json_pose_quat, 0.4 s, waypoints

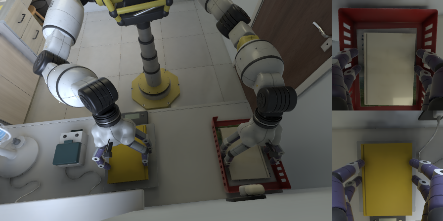R 975 -250 911, 33 -6 -94, -17 -99 0, 134, tips 30 -82 236, 29 78 235, -29 91 235, -29 -98 235. L 1098 276 840, 32 -7 -95, -20 -98 0, 176, tips 30 101 235, 29 -101 235, -29 -101 234, -29 102 235. Camera 1181 -85 1629, -47 7 -88, 25 97 -6
{"right": {"position": [0.975, -0.250, 0.911], "rotation": [0.015, 0.982, -0.082, 0.172], "gripper": 0.134, "thumb": [0.030, -0.082, 0.236], "index": [0.029, 0.078, 0.235], "middle": [-0.029, 0.091, 0.235], "ring": [-0.029, -0.098, 0.235]}, "left": {"position": [1.098, 0.276, 0.840], "rotation": [0.017, 0.981, -0.099, 0.164], "gripper": 0.176, "thumb": [0.030, 0.101, 0.235], "index": [0.029, -0.101, 0.235], "middle": [-0.029, -0.101, 0.234], "ring": [-0.029, 0.102, 0.235]}}

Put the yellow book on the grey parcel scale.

{"right": {"position": [0.975, -0.249, 0.892], "rotation": [0.013, 0.982, -0.080, 0.172], "gripper": 0.119, "thumb": [0.029, -0.064, 0.235], "index": [0.029, 0.042, 0.232], "middle": [-0.029, 0.051, 0.235], "ring": [-0.029, -0.055, 0.236]}, "left": {"position": [1.097, 0.277, 0.890], "rotation": [0.016, 0.981, -0.099, 0.164], "thumb": [0.030, 0.100, 0.235], "index": [0.029, -0.102, 0.235], "middle": [-0.029, -0.102, 0.234]}}
